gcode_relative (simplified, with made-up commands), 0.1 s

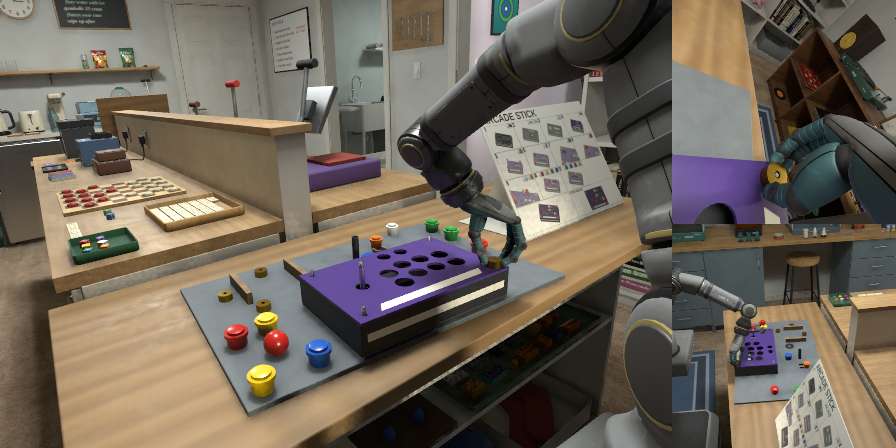R 411 -203 79, 0 -1 -100, -64 -77 0, 16, tips 10 25 104, 20 53 105, 5 54 105. Base. Camera -5 317 358, 82 -47 -31, -51 -86 -6

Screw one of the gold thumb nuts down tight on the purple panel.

G91 G1 X0.0 Y0.0 Z0.0 A-0.1 B0.0 C-2.6 S1.5
M100 (thumb) 0.7 1.3 0.7
